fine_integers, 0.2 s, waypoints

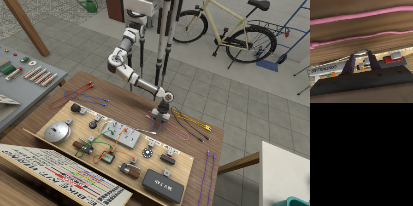R 760 394 827, 70 1 -71, -1 100 0, 38. Base. Camera 1123 470 1658, -54 -16 -83, -40 91 9
75969,39411,82740,-165,23656,55,3780,0,0,0

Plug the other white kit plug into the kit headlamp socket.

75249,39379,83840,-149,23660,52,3780,15,1,1
